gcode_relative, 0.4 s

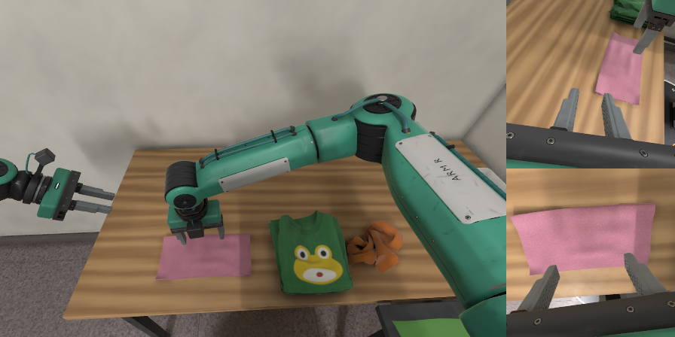R 442 110 874, 2 -1 -100, 10 -99 2, 84. L 511 344 940, 14 -77 -62, -99 -16 -2, 30. Base. Head -3 46. Camera 136 -1 1435, 69 -4 -72, -5 -100 0

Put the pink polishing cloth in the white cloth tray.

T1 G91 G1 X1.4 Y2.4 Z-0.4 A0.0 B1.0 C-3.9 S84.4
T2 G91 G1 X2.7 Y1.5 Z0.9 A-2.8 B0.8 C0.5 S30.3
